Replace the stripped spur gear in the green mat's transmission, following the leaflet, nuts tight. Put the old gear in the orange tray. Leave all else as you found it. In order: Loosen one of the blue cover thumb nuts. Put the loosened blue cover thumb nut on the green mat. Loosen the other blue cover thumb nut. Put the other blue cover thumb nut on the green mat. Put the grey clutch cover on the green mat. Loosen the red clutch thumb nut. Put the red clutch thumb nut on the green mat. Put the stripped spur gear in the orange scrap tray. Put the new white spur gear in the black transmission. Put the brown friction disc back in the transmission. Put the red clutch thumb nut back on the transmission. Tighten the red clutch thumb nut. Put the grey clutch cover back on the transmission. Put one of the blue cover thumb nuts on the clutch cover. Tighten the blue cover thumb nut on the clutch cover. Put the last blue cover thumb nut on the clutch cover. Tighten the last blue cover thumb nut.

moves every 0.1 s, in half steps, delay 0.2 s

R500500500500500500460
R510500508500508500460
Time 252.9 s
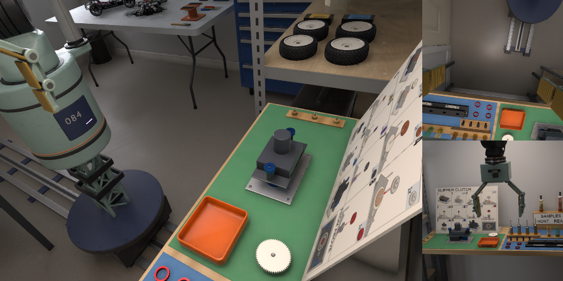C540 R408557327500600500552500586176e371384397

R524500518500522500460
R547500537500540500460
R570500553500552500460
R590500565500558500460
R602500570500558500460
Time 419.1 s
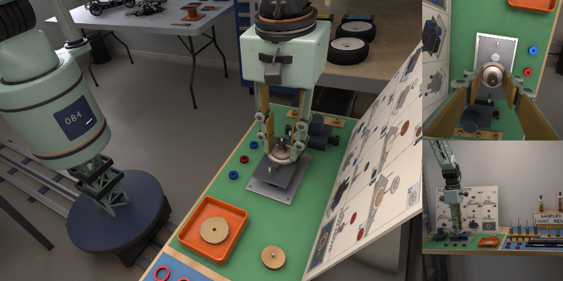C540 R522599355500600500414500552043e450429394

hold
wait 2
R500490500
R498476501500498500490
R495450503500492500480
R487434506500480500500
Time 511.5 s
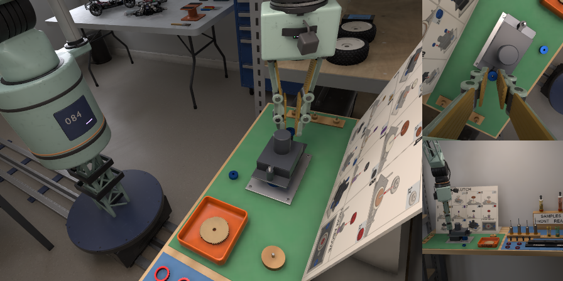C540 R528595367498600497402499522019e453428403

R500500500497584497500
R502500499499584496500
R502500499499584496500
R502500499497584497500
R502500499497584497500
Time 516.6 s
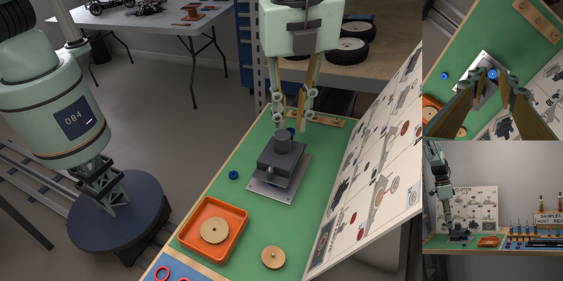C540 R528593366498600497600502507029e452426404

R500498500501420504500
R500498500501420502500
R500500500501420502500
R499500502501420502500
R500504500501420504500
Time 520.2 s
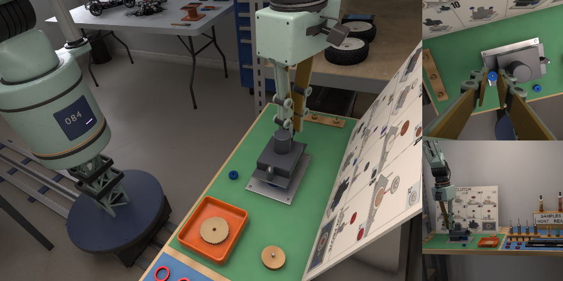C540 R528595367498600497420497440020e453428403

R500500500499566498500
R500500500499582498500
R500500500497580497500
R500500500497580497500
R500500500497580497500
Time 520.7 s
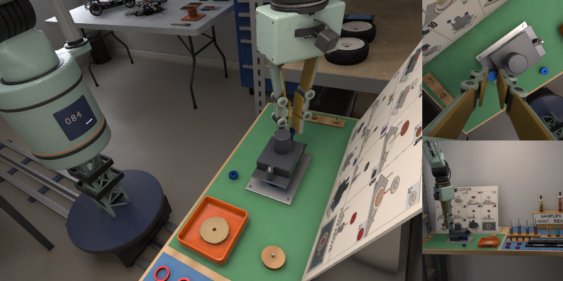C540 R528595367498600498402497480020e453428403

R500500500501580498500
R500500500501580498500
R500500500499580496500
R500500500495580497500
R500500500497580497500
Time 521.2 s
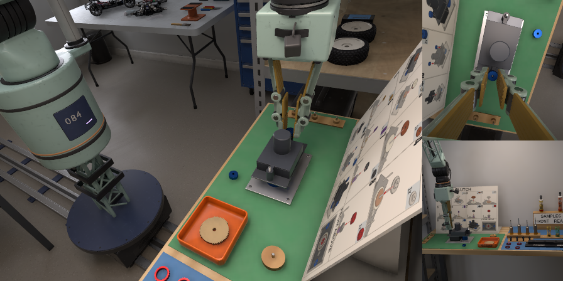C540 R528595367498600498414499550020e453428403

R500500500499582498500
R500500500501582498500
R500500500499580498500
R500500500497580497500
R500500500497580497500
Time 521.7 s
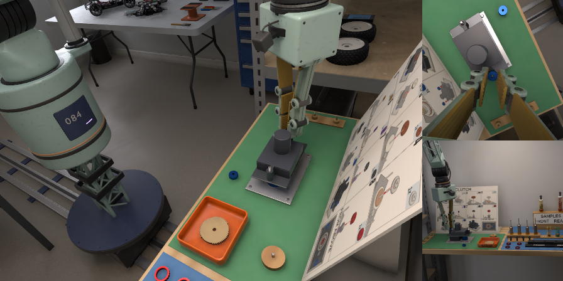C540 R528595367498600498470502595019e453428403

R500500500497580497500
R502500499499580498500
R502500499499580498500
R500500500497580497500
R500500500497582497500
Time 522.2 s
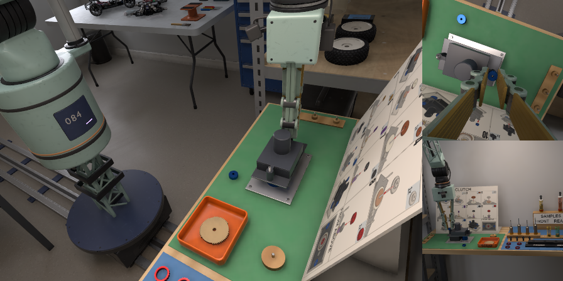C540 R528595367498600497541503591020e453428403

R500500500497582497500
R502500499501580498500
R500500500499580498500
R499500498499582496500
R500500500497582497500
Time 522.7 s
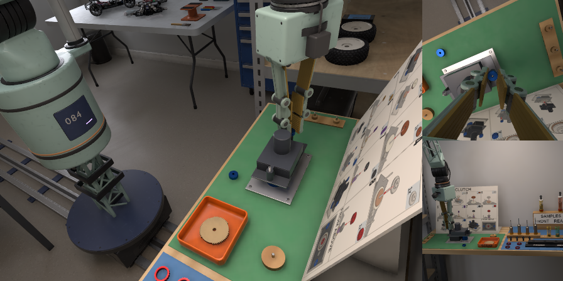C540 R528595367498600498591503541020e453428403

R499500498499582496500
R500500500499582498500
R500500500499584498500
R500500500498578499500
R500500500498550499500
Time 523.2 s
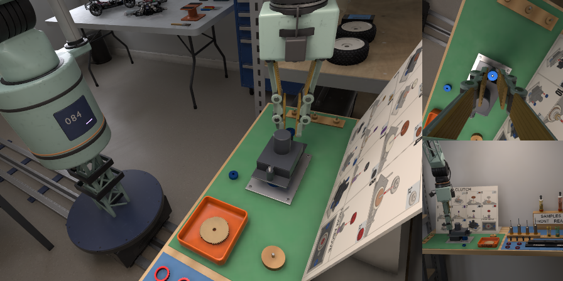C540 R528595367498600497595501470021e453428403

hold
hold
hold
R500500500502500499512
hold
R500500500500500500500
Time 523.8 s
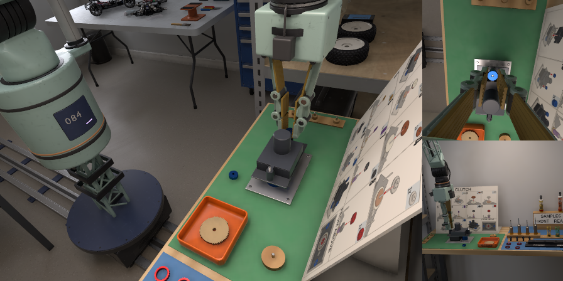C540 R528595367498600497582500443020e453428403

hold
hold
hold
hold
hold
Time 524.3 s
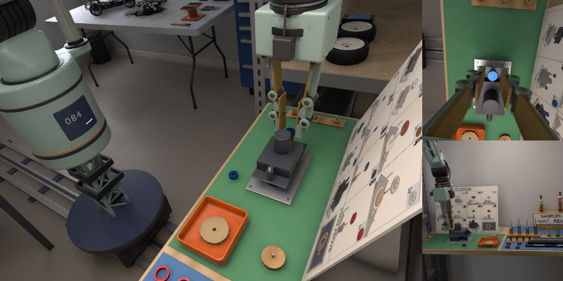C540 R528595367498600497582500443033e453428403

R500486500500498500500
R498472499500494500500
R491450496500478500500
R481438493502458501500
R466446489502442501500
R454466483502434501500
R440490479503430503500
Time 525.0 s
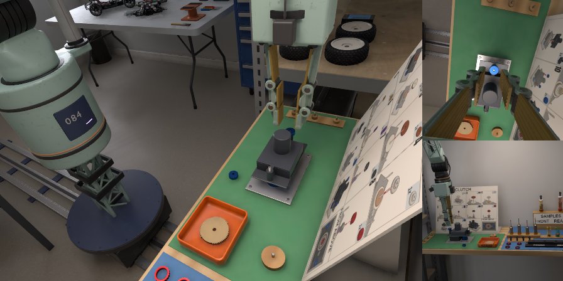C540 R526586366499600497590500457033e448422405

R433496475503430503500
R429502474502430501500
R429502474502432501500
R433518475502432501500
R438538477503430503500
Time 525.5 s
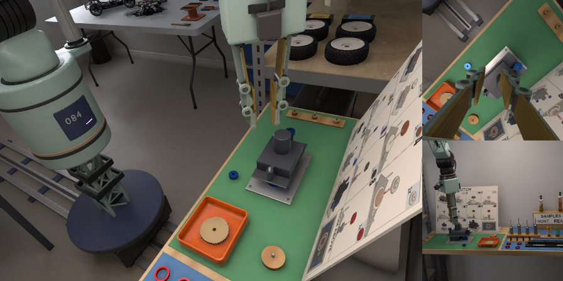C540 R513582361500600498599500511033e438414401

R449558481501430502500
R459566486501430502500
R471568491501430502500
R481558493498430501500
R491546496498430501500
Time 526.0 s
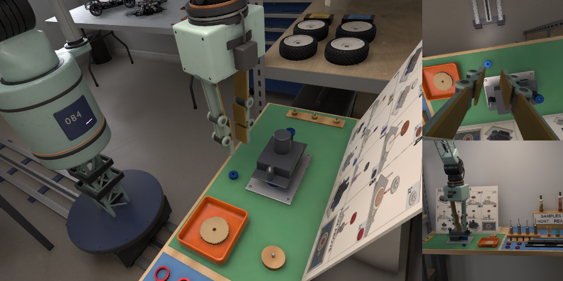C540 R497593355501600500569499572033e435415394

R496536499498434501500
R500524500498446501500
R500514500500462500500
R500506500500482500500
R500502500500494500500
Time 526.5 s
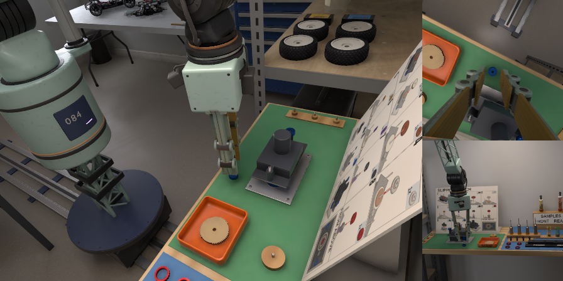C540 R494604354500600500517500599033e439421390

hold
hold
R502512499
R502524499
R502532499
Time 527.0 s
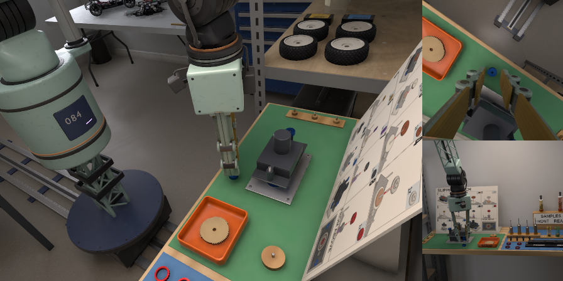C540 R494605354500600500508500600033e440422389

R500528500
R500522500
R500514500
R500506500
hold
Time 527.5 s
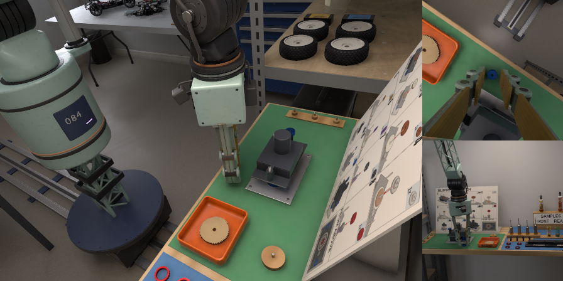C540 R494612354500600500508500600033e443426387

R500500500500500500468
hold
hold
hold
hold
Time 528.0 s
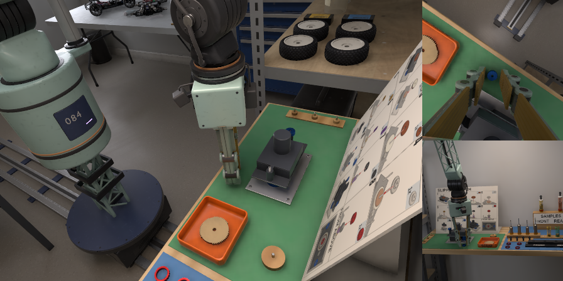C540 R494612354500600500508500600030e443427387

hold
hold
hold
R502486499500492500500
R503472497500482500500
R509452494500460500500
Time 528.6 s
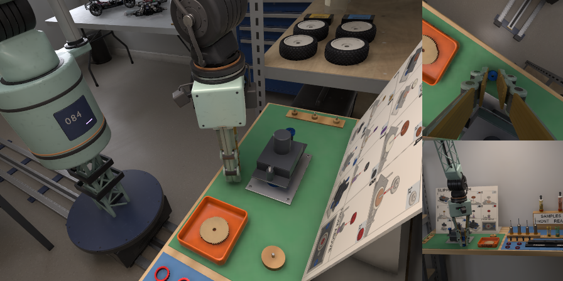C540 R494612354500600500508500600019e443427387

R514444490500442500500
R521438486500432500500
R526438483500430500500
R535442476501430502500
R538446473501430502500
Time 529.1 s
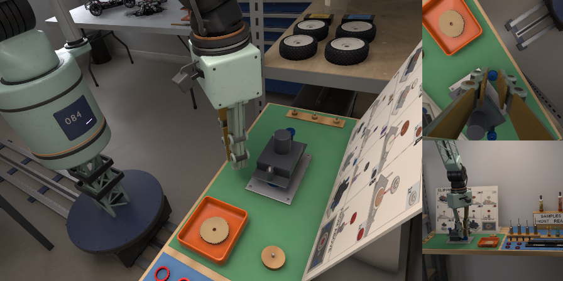C540 R498599352501600500464500593019e438420390

R540462473500428500500
R538480473499428498500
R535494476499430498500
R532500479499430498500
R524502483498428499500
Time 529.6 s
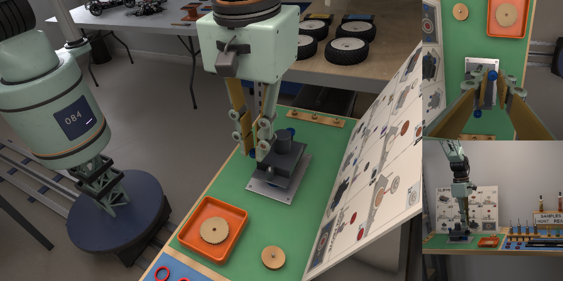C540 R508589345500600501415499552019e438420390

R517502487498428499500
R512500491499430498500
R509500494499430498500
R505506497499430498500
R502510499499432498500
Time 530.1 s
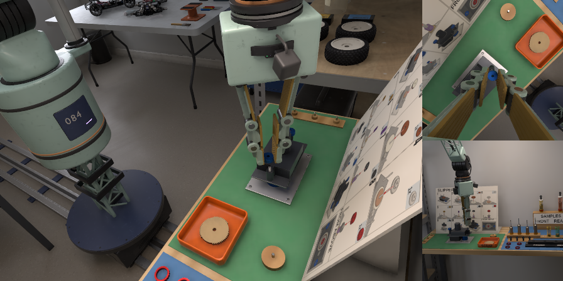C540 R513589341500600500400500491019e441423388

R500512500500446500500
R498512501500462500500
R500506500500480500500
R500502500500492500500
hold
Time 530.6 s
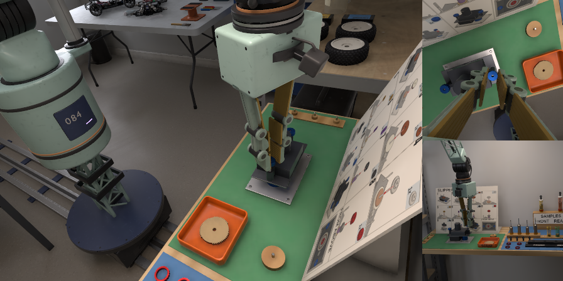C540 R513591341500600500416500445019e441425388

hold
R500504500
R500506500
R500508500
R498508501
R500508500
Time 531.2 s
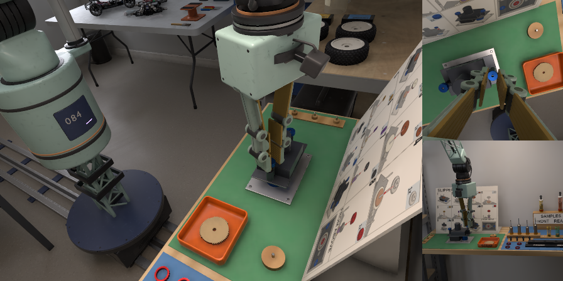C540 R513592341500600500417500444019e442425387

R500510500
R500510500
R500510500
hold
R500502500
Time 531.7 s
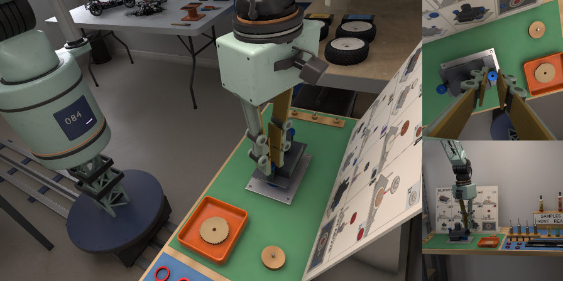C540 R513594341500600500417500444019e443426387

hold
hold
R500502500500532500500
R500502500500568500500
R500502500500584500500
R500502500500586500500
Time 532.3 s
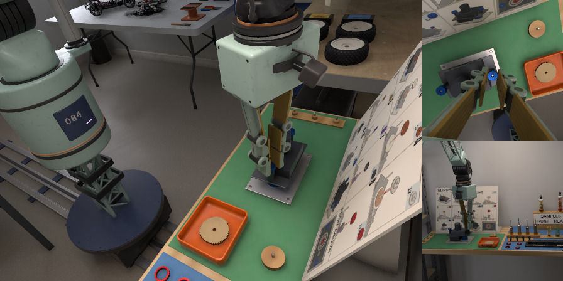C540 R513595341500600500416500445019e443427387

R500502500500586500500
R500502500500586500500
R500502500500584500500
R500502500500584500500
R500502500500586500500
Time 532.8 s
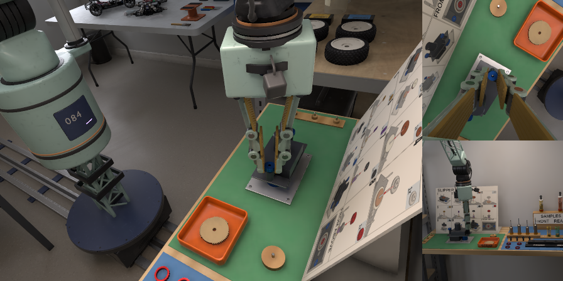C540 R513595341500600500401500517019e443426387

R500502500500586500500
R500502500500586500500
R499502498500586500500
R499502498500586500500
R500502500500586500500
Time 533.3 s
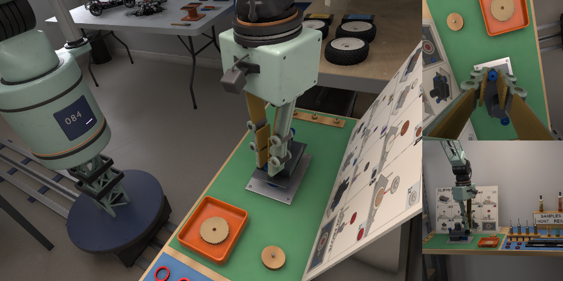C540 R513595341500600500447500585019e443426387

R500502500500586500500
R499502498502584499500
R499502498502584499500
R499502498500586500500
R500502500500586500500
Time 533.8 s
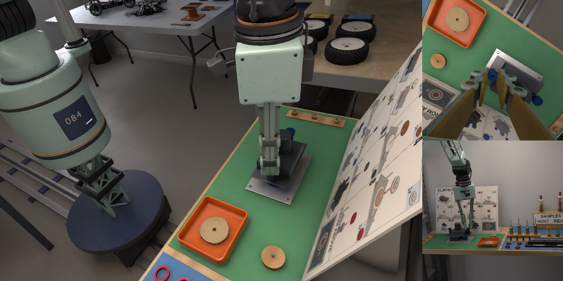C540 R513595341500600500521500598019e443427387

R500502500500584500500
R499502498500584500500
R499502498500584500500
R500502500500584500500
R500502500500584500500
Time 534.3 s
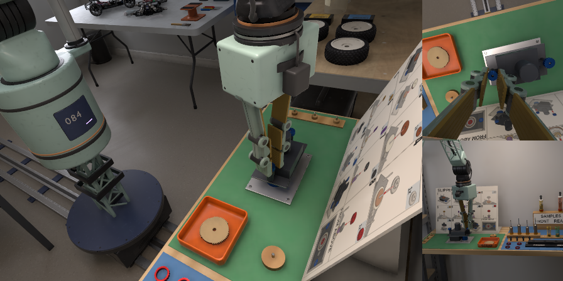C540 R513595341500600500583500556019e443427387

R500502500500586500500
R500502500500586500500
R500502500500584500500
R500502500500584500500
R500502500500584500500
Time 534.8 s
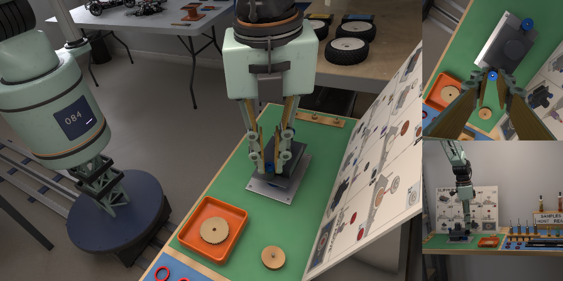C540 R513595341500600500598500482019e443427387

R500502500500584500500
R500502500500584500500
R500502500500584500500
R500502500500584500500
R500502500500584500500
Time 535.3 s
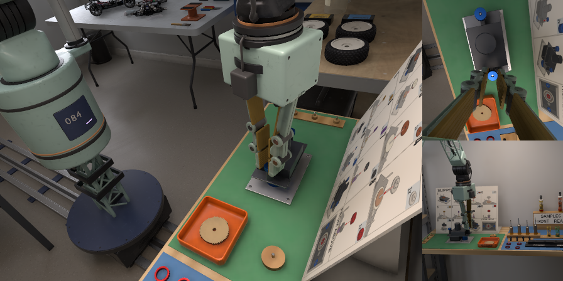C540 R513595341500600500565500424019e443427387

R500502500500584500500
R500502500500580500510
R500502500500554500509
R500502500499524498500
R500500500499506498500
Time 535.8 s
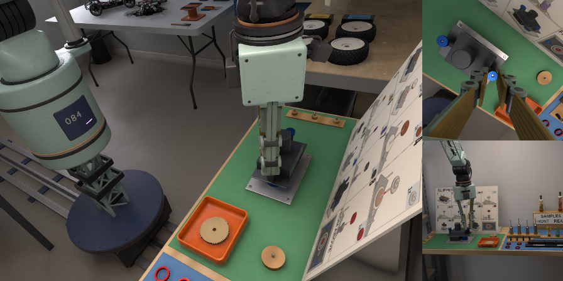C540 R513595341500600500487500401021e443427387

hold
hold
hold
hold
R500500500500468500500
R500500500500434500500
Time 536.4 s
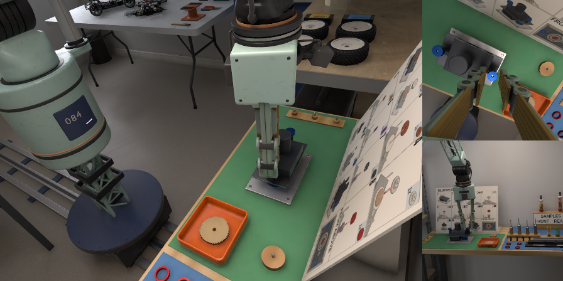C540 R513595341500600500476500403029e443427387

R500500500500418500500
R500500500500420500500
R500500500500420500500
R500500500500420500500
R500500500500420500500
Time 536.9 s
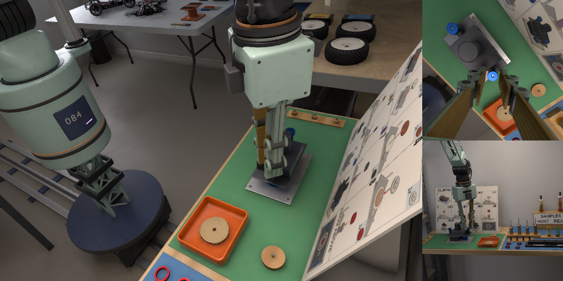C540 R513595341500600500521500402029e443427387

R500500500500420500500
R500500500500420500500
R500500500500420500500
R500500500498420501500
R500500500498420501500
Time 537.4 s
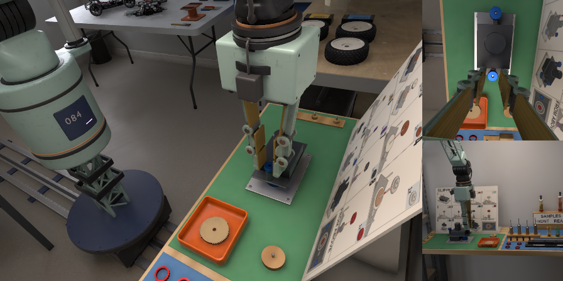C540 R513595341501600500585500447029e443427387

R500498500500420500500
R499500498500420500500
R500500500500420500500
R501500502500420500500
R500500500500420500500
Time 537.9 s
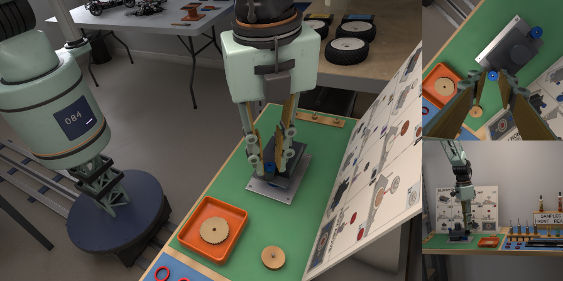C540 R513595341501600500599499517029e443426387

R500500500500420500500
R500500500500420500500
R500500500498420501500
R500500500498420501500
R500500500500420500500
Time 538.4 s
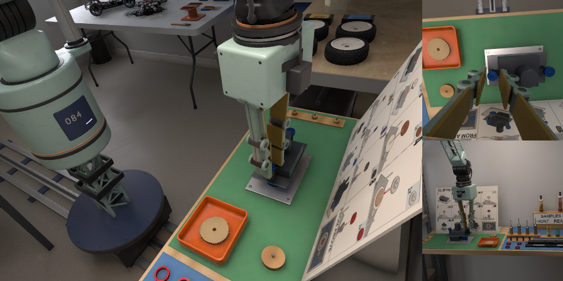C540 R513595341501600500562499578029e443427387

R500500500500420500500
R500500500500420500500
R500500500500420500500
R499500498500420500500
R500500500500420500500
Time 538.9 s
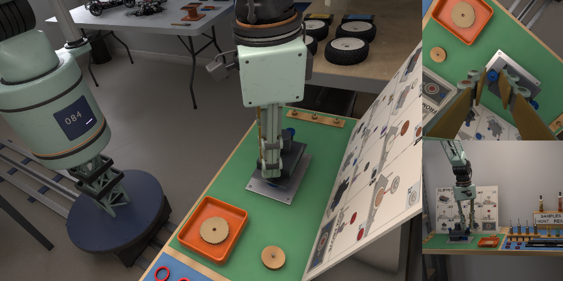C540 R513595341500600500494500600029e443427387

R500500500500420500500
R500498500500420500500
R500500500500420500500
R500500500498420501500
R500500500498420501500
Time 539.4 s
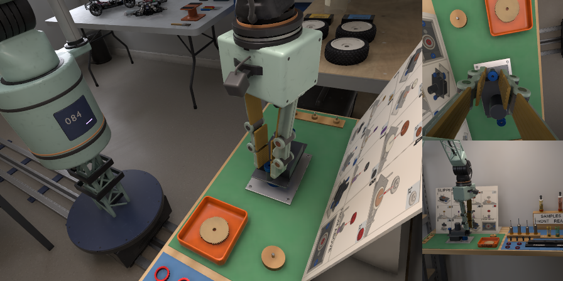C540 R513595341500600500429500571029e443427387

R500500500500420500500
R500500500500420500500
R500500500500420500500
R501498502500420500500
R500500500500420500500
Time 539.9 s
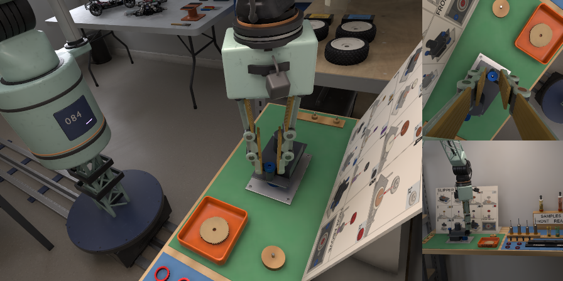C540 R513595341500600500400500505029e443427387

R500500500500426500500
R500500500500452500500
R500500500500482500500
hold
hold
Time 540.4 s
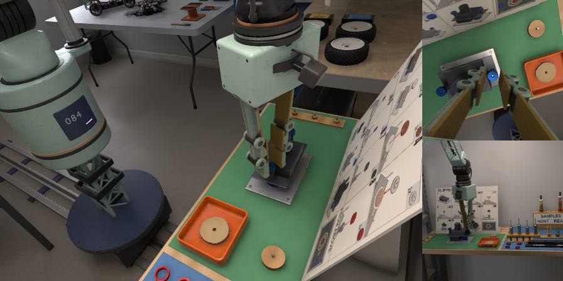C540 R513595341500600500416500446029e443427387

R500500500500504500484
R500500500500512500500
R500500500500538500500
R500500500500566500500
R500500500500582500500
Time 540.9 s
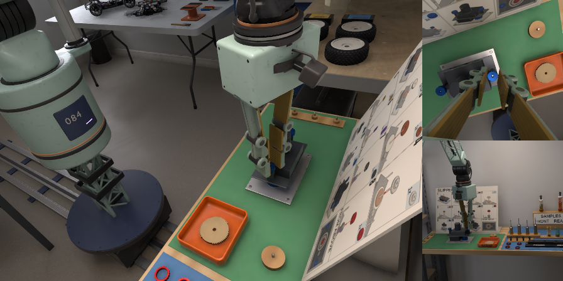C540 R513595341500600500416500446021e443427387

R500500500500584500492
R500500500500584500500
R500500500500584500500
R500500500500584500500
R500500500500584500500
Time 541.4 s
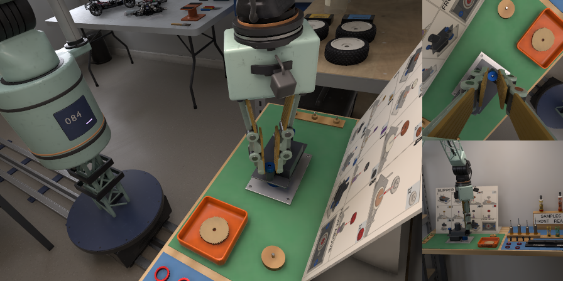C540 R513595341500600500401500512020e443427387

R500500500500584500500
R500500500500584500500
R500500500500584500500
R500500500500584500500
R500500500499584498500
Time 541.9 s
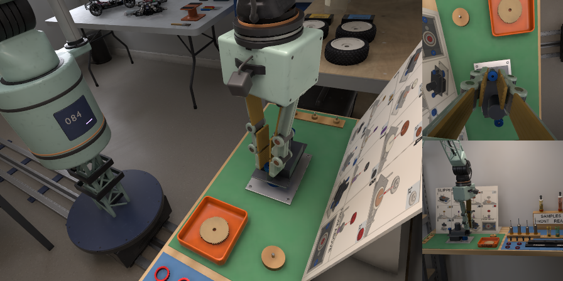C540 R513595341500600500436500577020e443427387

R500500500500584500500
R500500500500584500500
R500500500500584500500
R500500500500584500500
R500500500500584500500
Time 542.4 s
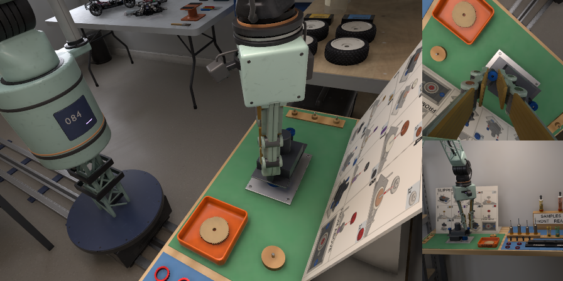C540 R513595341500600500508500600020e443427387

R500500500500584500500
R500500500500584500500
R500500500500584500500
R500500500502584499500
R500500500500584500500
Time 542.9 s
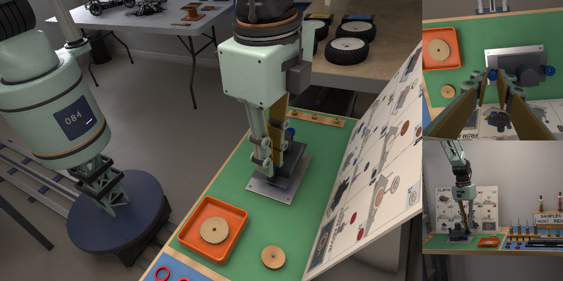C540 R513595341500600500574500567020e443427387

R500500500500584500500
R500500500500584500500
R500500500500584500500
R500500500500584500500
R500500500500584500500
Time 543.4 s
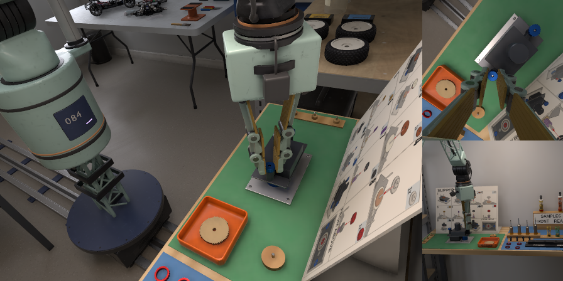C540 R513595341500600500600500497020e443427387

R500500500500584500500
R500500500500584500500
R500500500500584500500
R500500500500584500500
R500500500500584500500
